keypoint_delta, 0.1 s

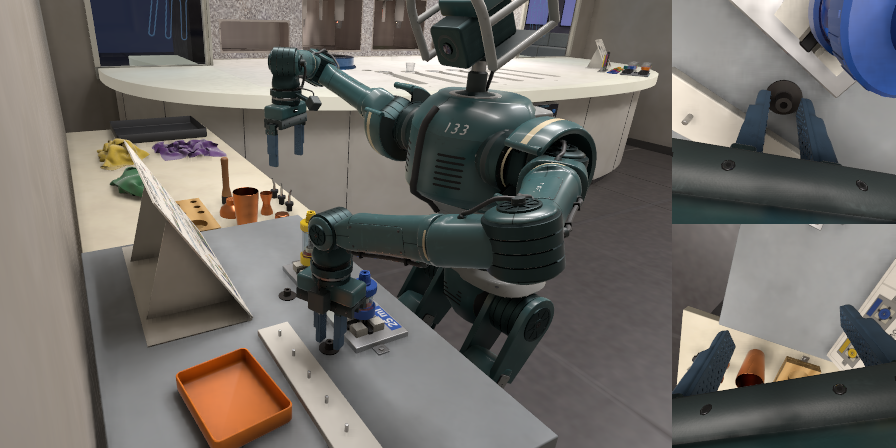R -106 315 1100, 0 100 1, -44 1 -90, 100. L 4 523 690, 0 100 0, 84 0 -55, 26. Base. Camera 548, 1 41 91, 100 -3 0

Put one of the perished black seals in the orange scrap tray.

R500500500 L500506500 B500500500
